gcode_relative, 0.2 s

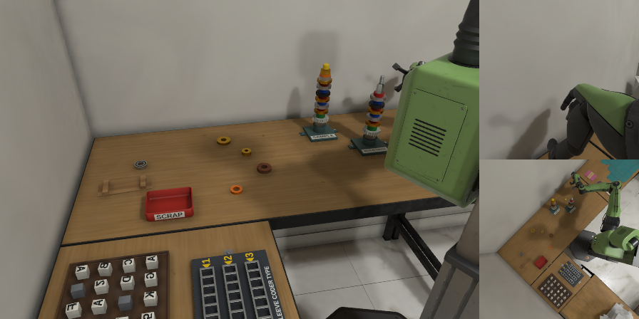R 484 -607 149, 60 -28 -75, 10 -91 41, 41, tips 15 8 117, 15 85 118, 7 44 74, -10 40 66. Base. Camera -198 673 704, 66 -50 -56, -61 -79 -2

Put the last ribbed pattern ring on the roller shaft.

G91 G1 X14.5 Y23.2 Z37.7 A0.0 B-2.9 C-2.6 S41.3
